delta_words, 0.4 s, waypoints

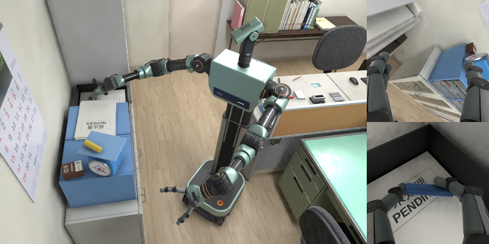R -526 1201 1411, -63 68 37, 42 -9 90, 62, tips 0 -45 145, 12 18 143, -12 50 146. L 11 1064 556, -84 53 -15, -50 -63 59, 126, tips 0 75 145, 12 -74 147, -12 -74 147. Camera 1390, 4 71 70, 100 -6 0

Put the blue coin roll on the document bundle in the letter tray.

R right 1 down 22 near 1 tipaway 0 close 15t500523496i500500500m500465496 L right 1 up 1
